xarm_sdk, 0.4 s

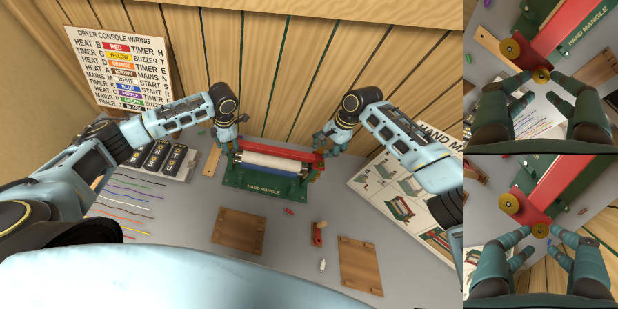R 565 -227 1020, 0 0 -100, 73 69 0, 28, tips 18 -22 131, 19 22 131, -19 18 130, -19 -19 130. L 483 130 1019, 0 0 -100, -73 -68 0, 27, tips 18 22 130, 19 -22 131, -19 -17 129, -19 17 129. Base. Camera 121 17 1549, 53 13 -84, 24 -97 0
right.set_servo_cartesian([564.7, -227.3, 1019.5, -179.9, 0.1, 133.4])
right.set_gripper_position(214)
right.move_thumb(18.3, -22.0, 130.9)
right.move_index(18.6, 22.4, 131.0)
right.move_middle(-18.6, 18.5, 129.9)
right.move_ring(-18.6, -18.5, 129.8)
left.set_servo_cartesian([483.2, 130.3, 1018.8, 179.8, -0.1, -47.0])
left.set_gripper_position(207)
left.move_thumb(18.5, 21.6, 130.5)
left.move_index(18.6, -21.8, 130.9)
left.move_middle(-18.6, -16.9, 128.9)
left.move_ring(-18.6, 16.7, 128.9)
base.move(0.0, 0.0, 0.0)

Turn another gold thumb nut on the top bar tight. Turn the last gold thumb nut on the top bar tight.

right.set_servo_cartesian([571.3, -211.4, 1019.5, -179.8, -0.1, 187.1])
right.set_gripper_position(167)
right.move_thumb(18.3, -20.8, 130.9)
right.move_index(18.6, 20.2, 131.0)
right.move_middle(-18.6, 19.4, 130.5)
right.move_ring(-18.6, -19.4, 130.3)
left.set_servo_cartesian([477.1, 113.9, 1018.9, 179.8, 0.0, 6.6])
left.set_gripper_position(169)
left.move_thumb(18.4, 20.1, 131.5)
left.move_index(18.6, -20.4, 130.9)
left.move_middle(-18.6, -19.6, 131.3)
left.move_ring(-18.6, 20.4, 131.3)
base.move(-0.1, 0.0, 0.0)
